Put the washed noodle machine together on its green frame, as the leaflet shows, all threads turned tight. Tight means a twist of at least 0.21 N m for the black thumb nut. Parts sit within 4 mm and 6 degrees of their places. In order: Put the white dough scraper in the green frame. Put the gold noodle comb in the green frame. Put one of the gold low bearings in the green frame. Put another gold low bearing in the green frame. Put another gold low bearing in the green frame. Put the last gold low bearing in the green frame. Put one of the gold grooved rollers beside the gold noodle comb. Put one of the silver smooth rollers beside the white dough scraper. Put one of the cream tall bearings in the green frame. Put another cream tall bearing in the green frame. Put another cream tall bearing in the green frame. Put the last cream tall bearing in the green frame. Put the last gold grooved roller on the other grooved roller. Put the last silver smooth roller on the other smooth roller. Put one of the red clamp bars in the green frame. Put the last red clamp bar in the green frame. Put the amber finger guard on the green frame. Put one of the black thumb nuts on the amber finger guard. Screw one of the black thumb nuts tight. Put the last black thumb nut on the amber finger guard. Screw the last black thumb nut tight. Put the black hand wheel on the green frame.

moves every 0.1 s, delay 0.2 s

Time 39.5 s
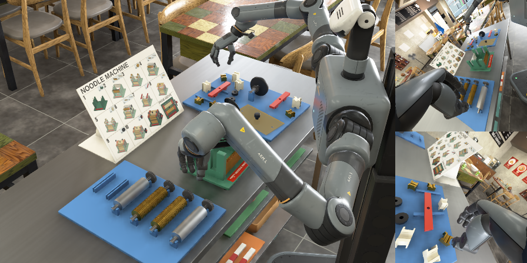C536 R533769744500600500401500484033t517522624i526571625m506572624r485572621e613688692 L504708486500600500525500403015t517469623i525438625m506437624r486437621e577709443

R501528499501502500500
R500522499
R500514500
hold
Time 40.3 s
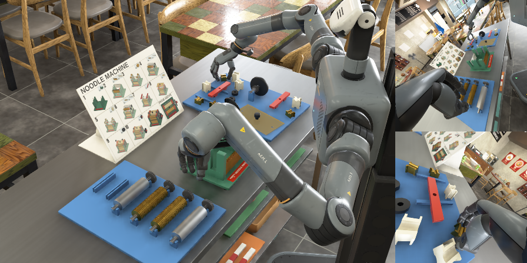C536 R534786743500600501401500489033t517522624i526571625m506572624r485572621e611696693 L504708486500600500525500403015t517469623i525438625m506437624r486437621e577709443

Ri499495500m500493500r500494500
Rt500507500i499494500m500495500r500495500
Ri500500499m500501500
Rt500508499
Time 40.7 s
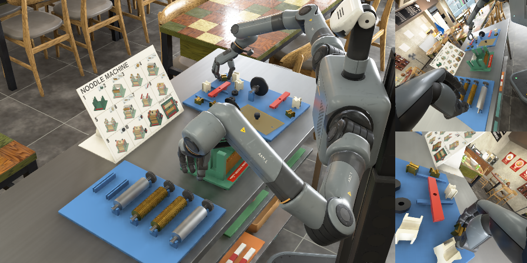C536 R534786743500600501401500489024t517524624i525564625m506564625r486564621e611696693 L504707486500600500525500403015t517469623i525438625m506437624r486437621e577709443

Rt500507498i500497499m500499499r500495500
Rt500511497i499494499m500496499r500495500
Rt501515496i499491499m500495499
Rt501516496
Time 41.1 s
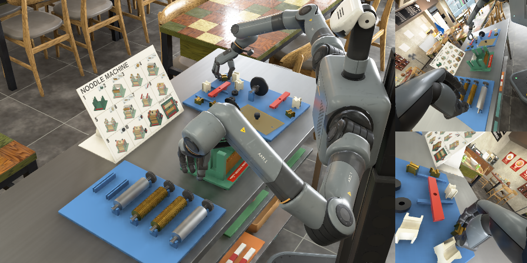C536 R534786743500600501401500489021t517526624i525563624m506564624r486560621e611696693 L504707486500600500525500403015t517469623i525438625m506437624r486437621e577709443

R499496500t501516496i499493498
R499484500m500496499r500499500
R499469500t502515496i499492497
R500454500m500495498
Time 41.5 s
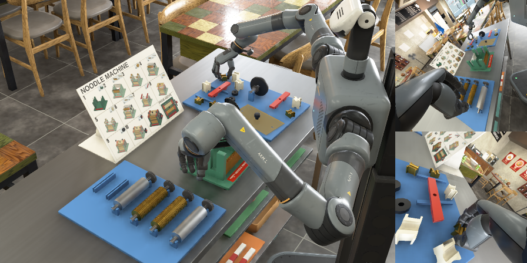C536 R534785743500600500401500489019t516527624i525562625m506563625r487557621e611696693 L504708486500600500525500403015t517469623i525438625m506437624r486437621e577709443

R500448495500499500500
R498450486500498500500
R495461474500496500500
R492475460499493500500
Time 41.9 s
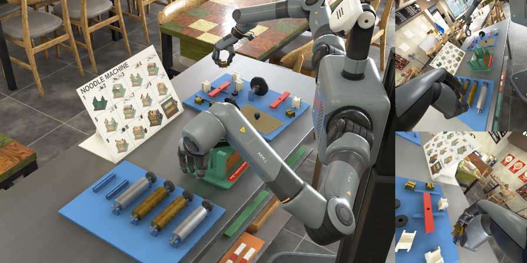C536 R533766742500600501401500488018t516528624i525562625m506563625r487556621e615686692 L504707486500600500525500403015t517469623i525438625m506437624r486437621e577709443

R491485451499492500500
R491489448500492500500
R491490447500491500500
R491490448500491500500
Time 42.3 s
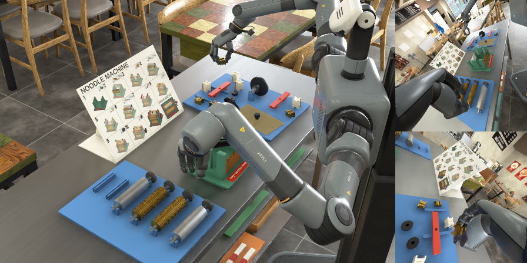C536 R530755724499600501402500478018t516528624i525562625m506563625r487556621e621675688 L504708486500600500525500403015t517469623i525438625m506437624r486437621e577709443

R491489448499492500500
R491490448499492500500t503514497m500494498
R491490448500491500500e504497498
R490489448500491500500
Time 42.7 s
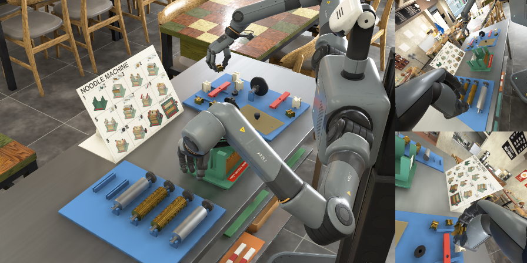C536 R526751700499600501406500466018t516528624i525562625m506563625r487556621e624668684 L504707486500600500525500403015t517469623i525438625m506437624r486437621e577709443

R490489449499492501500
R491490449499492500500
R491490448500492500500
R491490448500492500500
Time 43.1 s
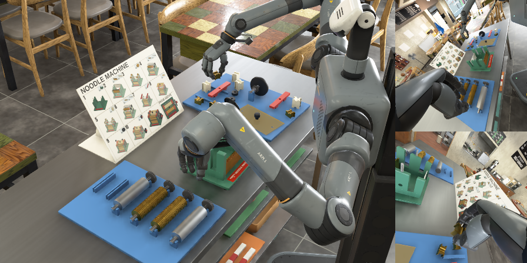C536 R521747677499600500411499454018t517527624i525562625m506562625r487556621e625667684 L504708486500600500525500403015t517469623i525438625m506437624r486437621e577709443

R490490449500491501500
R490490448500491501500
R490489448499492501500
R490489449499492500500
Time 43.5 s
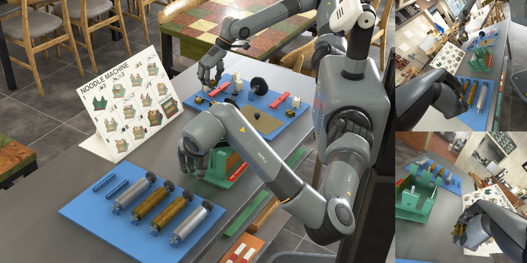C536 R517742654499600501418500443018t517527624i525562625m506562625r487556621e621671686 L504708486500600500525500403015t517469623i525438625m506437624r486437621e577709443

R490489449500492500500
R490489448500491501500
R490489447499491501500t502513497m500495498
R491490448499492501500
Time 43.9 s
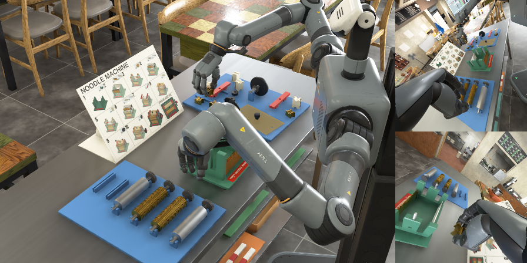C536 R512738631499600501426500433018t517527624i525562625m506562625r487556621e610687692 L504707486500600500525500403015t517469623i525438625m506437624r486437621e577709443

R491490448500492501500
R491489448500491501500
R491491448500491501500
R491495448500492500500
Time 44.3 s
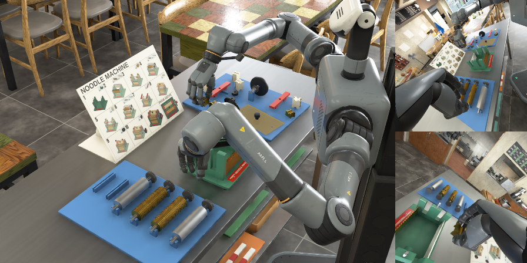C536 R508733608499600500435499424018t517527624i525562625m506562625r487556621e589702689 L504707486500600500525500403015t517469623i525438625m506437624r486437621e577709443

R492508455499493500500
R494526468499495501500
R498536483499497501500
R500536495e502513499
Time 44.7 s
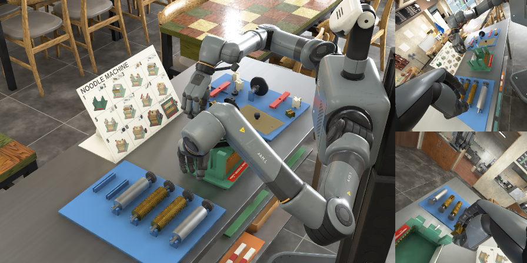C536 R504735587499600500444499417018t517527624i525562625m506562625r487556621e570708678 L504708485500600500525500403015t517469623i525438625m506437624r486437621e577709443

R500531501
R500526501
R501519500
hold
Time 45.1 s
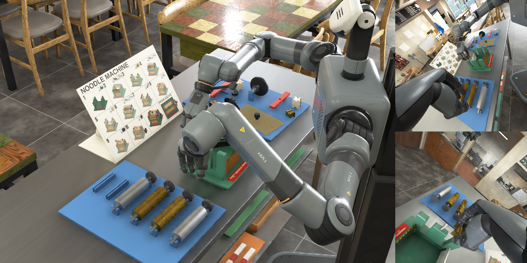C536 R503750584498600499446499416018t517527624i525562625m506562625r487556621e569715676 L504707486500600500525500403015t517469623i525438625m506437624r486437621e577709443

hold
R500499501
hold
hold
R500501500500502499500
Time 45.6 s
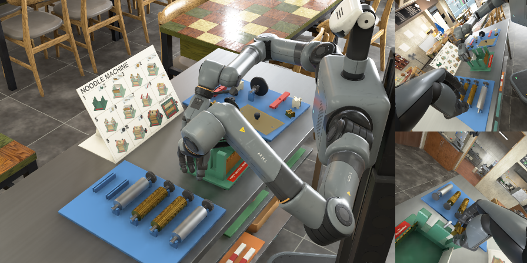C536 R503753584498600499446498416018t517527624i525562625m506562625r487556621e570717677 L504707486500600500525500403015t517469623i525438625m506437624r486437621e577709443

R500502501500503498500
R500505501
R500508500
R500510500
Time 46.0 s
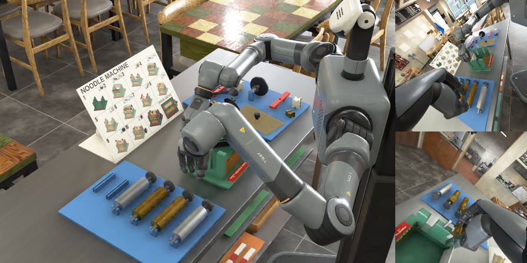C536 R503754584500600499444499417018t517527624i525562625m506562625r487556621e570717676 L504708486500600500525500403015t517469623i525438625m506437624r486437621e577709443

R500511500
R500514500
R501518500
R501520501t501513497i499491497r500497499
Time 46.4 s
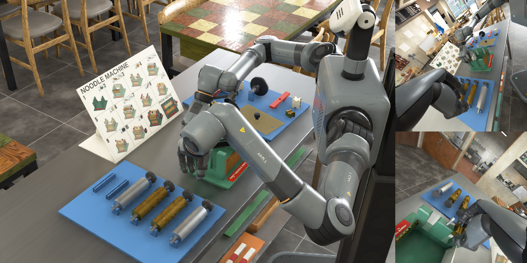C536 R503759584500600499444499417018t517527624i525562625m506562625r487556621e570719676 L504708486500600500525500403015t517469623i525438625m506437624r486437621e577709443

R501521501
R501520501
R501520501
R501518501
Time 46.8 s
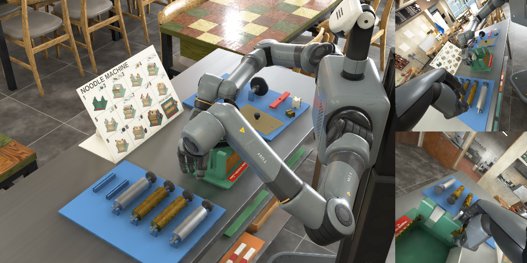C536 R503767584500600499444499417018t517527624i525562625m506562625r486558622e571723676 L504708486500600500525500403015t517469623i525438625m506437624r486437621e577709443

R501516501
R501513501
R501509501
R501505501
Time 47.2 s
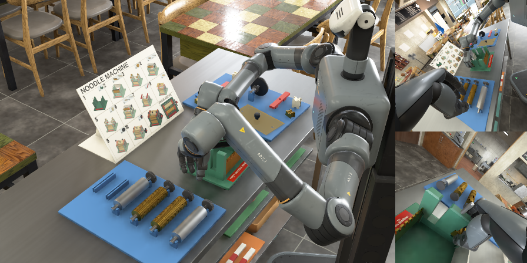C536 R503775584500600500444499417018t517527624i525562625m506562625r486558622e572726675 L504708486500600500525500403015t517469623i525438625m506437624r486437621e577709443

hold
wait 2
Rt501507499i500496499m500497499r500498499
Rt500501500i500499500m500499500r500499500
Rt500499500i500501500m500501500r500501500
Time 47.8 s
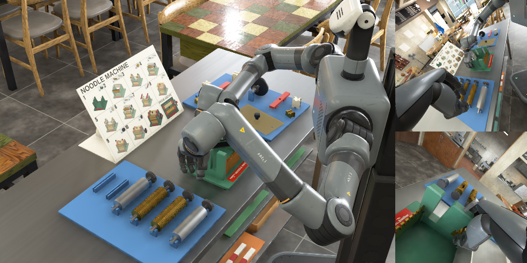C536 R503776584500600499444499417018t517527624i525562624m506562625r486558622e572727675 L504708486500600500525500403015t517469623i525438625m506437624r486437621e577709443

Rt500499500i500502500m500502500r500502500
Rt500498500i500502500m500503500r500502500
R500500501t500498500i500503500m500503500r500503500
Rt500496500i501506500m500506500r499509500
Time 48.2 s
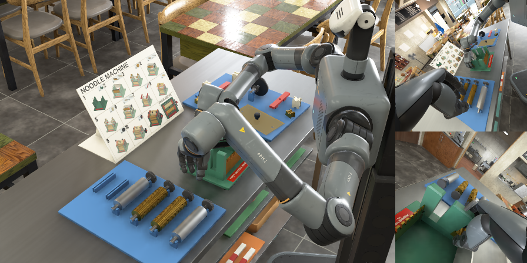C536 R503777584500600500444499417022t517525624i525563625m506564625r486560622e572727675 L504708486500600500525500403015t517469623i525438625m506437624r486437621e577709443

Rt500498499r499510499
hold
Ri500502500
Rt500501500r500501500
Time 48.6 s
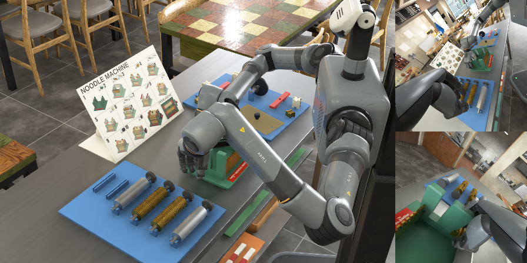C536 R503777584500600500444500417031t516522624i525569625m506569625r486568622e572727675 L504708486500600500525500403015t517469623i525438625m506437624r486437621e577709443

hold
R500494500
R500483499
R500475499
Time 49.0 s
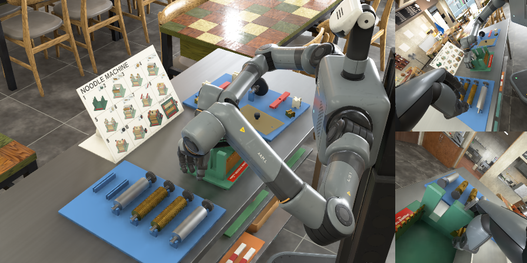C536 R503776584500600500444500417031t517523624i526570625m506570625r485571621e572727675 L504708486500600500525500403015t517469623i525438625m506437624r486437621e577709443

R500474499
R500474500
R500474500
R500472501
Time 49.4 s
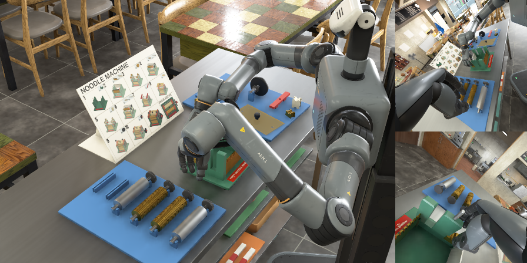C536 R503766584500600499444499417031t517523624i526571625m506570625r485571621e571724675 L504708486500600500525500403015t517469623i525438625m506437624r486437621e577709443

R500470501
R500464500e494482500
R500456500e493477500
R501451504500498500500
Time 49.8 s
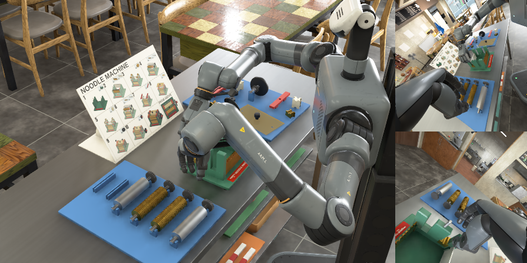C536 R503753584500600499444499417031t517523624i526571625m506570625r485571621e569718676 L504708486500600500525500403015t517469623i525438625m506437624r486437621e577709443

R502453512501495500500
R504467525501490500500
R506488539500485500500
R508503548500482499500t500497500i500503500m500503500r500503500
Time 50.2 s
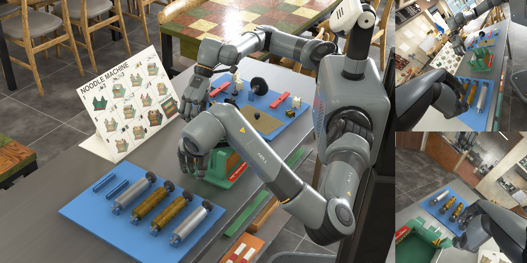C536 R504733588499600500448499414031t517523624i526571625m506570625r485571621e568709677 L504708486500600500525500403015t517469623i525438625m506437624r486437621e577709443

R508509550500482499500
R508511549500482499500
R507511549500481499500
R507510549501481499500
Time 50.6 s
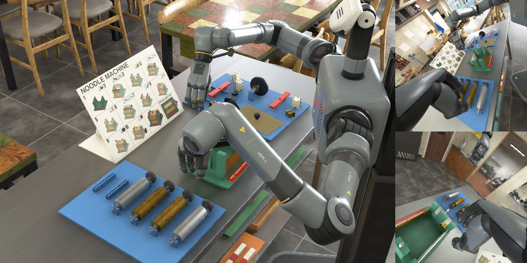C536 R507733608499600499472499404036t517521624i526573625m506573625r485574621e578707684 L504707486500600500525500403015t517469623i525438625m506437624r486437621e577709443

R508511549501481499500
R508511549500481499500
R508511550501482499500e507497503
R508511550501482499500
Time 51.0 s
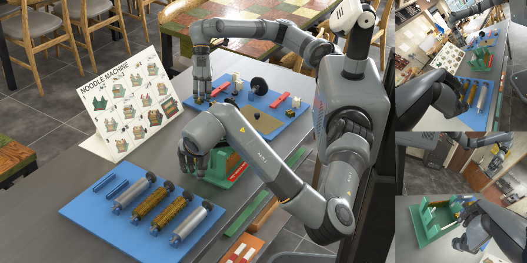C536 R511737629499600499501499400037t517520624i526573625m506573625r485574621e586707688 L504708486500600500525500403015t517469623i525438625m506437624r486437621e577709443

R508510550501481499500
R508511549501481499500
R508511549501481499500
R508511550501481499500e499494500
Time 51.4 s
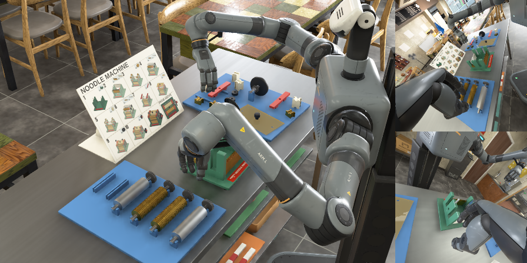C536 R515741650499600499529499404037t517520624i526573625m506573625r485574621e589707689 L504707486500600500525500403015t517469623i525438625m506437624r486437621e577709443

R508512549501482499500e497485500
R508514548501482499500e497484500
R508520547501482500500e495487499
R507529539501485500500e496496499
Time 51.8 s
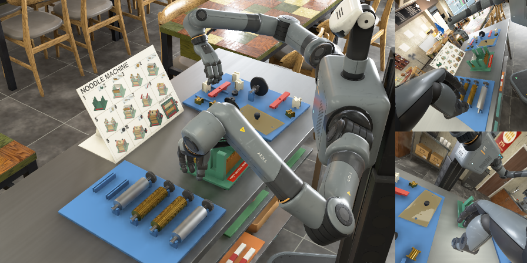C536 R518746672500600499554499416037t517520624i526573625m506573625r485574621e588704689 L504707486500600500525500403015t517469623i525438625m506437624r486437621e577709443

R505538526501491500500e495508498
R502542514501495500500e495512498
R501539505e495514498
R501532501e499513499
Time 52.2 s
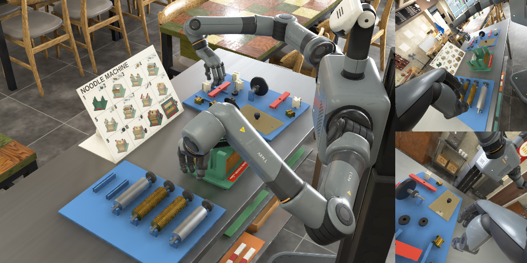C536 R521759686500600499569499427037t517520624i526573625m506573625r485574621e587703688 L504707486500600500525500403015t517469623i525438625m506437624r486437621e578708443

R501527500e498509498
R500518500e498508498
R500508500e499504499
Re500502500
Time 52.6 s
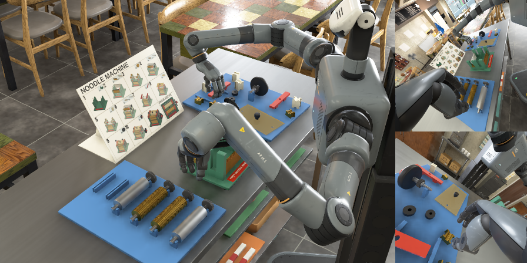C536 R521772686500600500569500428037t517520624i526573625m506573625r485574621e585708687 L504707486500600500525500403015t517469623i525438625m506437624r486437621e577709443

hold
R501500500
R501502500500502500500t500502500i500498500m500498500r500498500
R501506500500505499500
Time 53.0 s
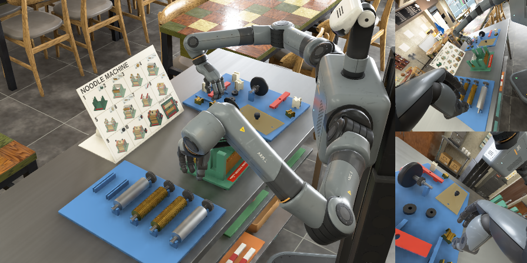C536 R521773686500600500569500428037t517520624i526573625m506573625r485574621e585709687 L504708486500600500525500403015t517469623i525438625m506437624r486437621e578708443

R501511500500508499500
R501516499500510500500
R501519499500510500500
R501520499500507500500
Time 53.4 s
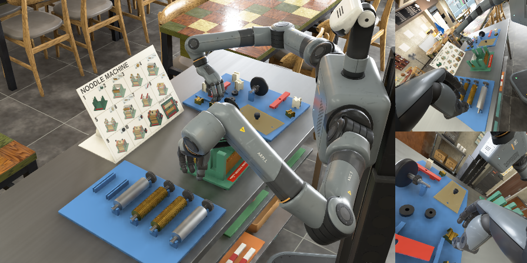C536 R521777686501600500562500422033t517522624i526572625m506571625r485572621e585710687 L504708486500600500525500403015t517469623i525438625m506437624r486437621e578708443

R501518499
R501515500500501500500
R500510500t500506500i499494500m500494500r501494500
Rt500510500i499489500r501489500
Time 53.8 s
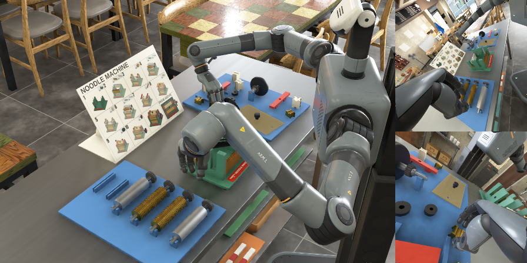C536 R522785686501600500556499417033t517522624i526572625m506571625r485572621e586714687 L504708486500600500525500403015t517469623i525438625m506437624r486437621e578708443

Rt500505500i499494500m500494500r500495500
Rt500500499i499495500m500494500r500494500
Rt501505498i500499499m500499499r500495500
Rt501510498i500496499m500499499
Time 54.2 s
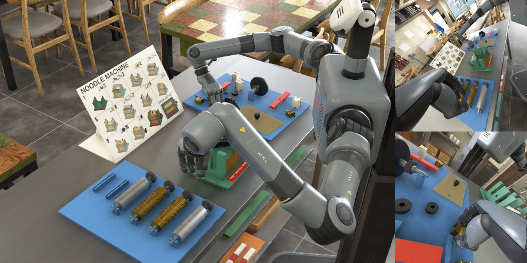C536 R522787686501600500555500417022t516526624i525564625m506565625r486564621e586715686 L504707486500600500525500403015t517469623i525438625m506437624r486437621e578708443

Rt501515497i500494498m500499499
Rm500497499
R500494500t501513497i499492498m500495499r500499500
R500483500t502513497
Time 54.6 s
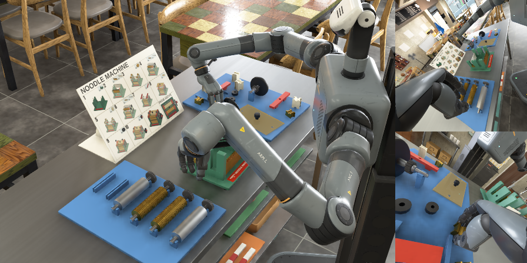C536 R522787686501600500555500417019t516528623i525563625m506564625r486559621e586715686 L504708486500600500525500403015t517469623i525438625m506437624r486437621e578708443

R500468500m500495498r500499500e505483505
R500455500e508476506
R501449498500499500500
R502447495500496500500
